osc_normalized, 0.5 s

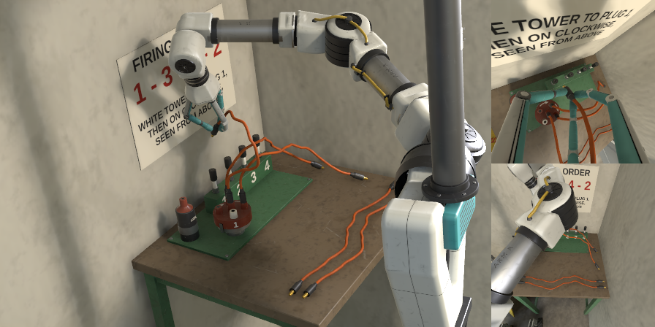R 670 -442 279, 12 -48 -87, -87 -46 14, 12, tips 0 -20 199, 7 4 198, -8 5 198. Base. Camera -255 1058 1125, 44 -76 -48, -89 -43 -13

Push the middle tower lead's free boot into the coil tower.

[0.121, 0.278, -0.040, -0.054, 0.270, 0.499, 1.00, 0.000, 0.000, 0.000, 0.000, 0.000, 0.000, 0.000, 0.000, 0.000, 0.000, 0.000, 0.000]
